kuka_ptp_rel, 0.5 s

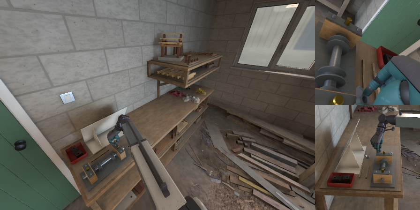R joints 9 86 191 37 -83 -87, 726 5 933, 0 0 -100, 27 96 0, 0, tips 16 35 121, 15 64 122, 7 32 71, -8 28 65, -16 31 56. Torso joints 683. Base. Camera 24 115 1685, 66 -53 -53, -62 -78 0

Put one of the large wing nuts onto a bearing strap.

PTP_REL {A1 0.54, A2 -0.92, A3 -0.4, A4 1.18, A5 0.89, A6 -1.46}
